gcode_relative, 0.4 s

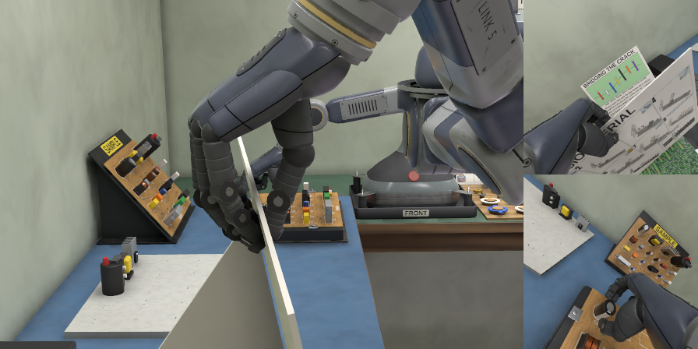R 531 -379 72, 4 1 -100, 97 25 4, 37, tips 16 21 124, 24 73 126, 7 73 125, -10 41 61, -22 39 55. L 170 715 377, -3 -10 -99, -97 -24 5, 0, tips 15 -40 123, 21 -53 125, 3 -51 124, -12 -49 122, -28 -50 109. Base. Camera 7 1209 531, 30 -93 -22, -95 -30 -3

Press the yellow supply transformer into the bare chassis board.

T1 G91 G1 X13.0 Y24.6 Z44.2 A0.0 B0.0 C0.0 S43.2
T1 M100 (thumb) -0.3 -2.4 0.0
T1 M100 (index) -0.5 4.0 0.0
T1 M100 (middle) 0.0 2.9 0.0
T1 M100 (ring) 0.1 0.1 2.3
T1 M100 (little) -0.5 -0.2 2.2
T2 M100 (middle) 0.7 2.6 -1.6
